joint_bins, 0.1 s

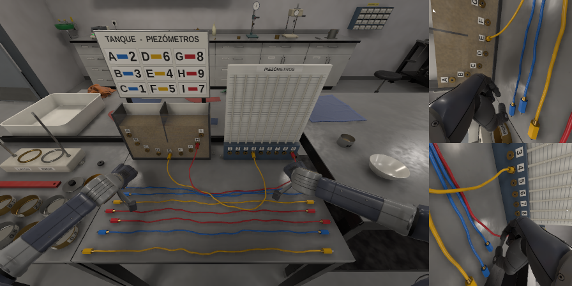R joints 62 76 -111 98 20 -61 37, 535 -352 40, 12 -59 -80, 97 24 -4, 7, tips 17 32 107, 18 63 108, 6 43 74, -10 40 66, -22 39 60. L joints 78 59 -101 100 18 -50 3, 530 381 38, 26 56 -79, -90 43 1, 7, tips 18 -32 106, 18 -63 107, 6 -44 74, -10 -40 66, -21 -39 60. Torso joints 553. Base. Head 0 41. Camera 117 0 622, 75 0 -66, 0 -100 0

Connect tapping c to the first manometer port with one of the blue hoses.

127 125 127 127 124 125 132 18 128 128 128 128 128 128 128 128 128 128 128 128 128 128 128 130 126 127 127 124 130 129 19 128 128 128 128 128 128 128 128 128 128 128 128 128 128 128 128 128 128 128 128 128
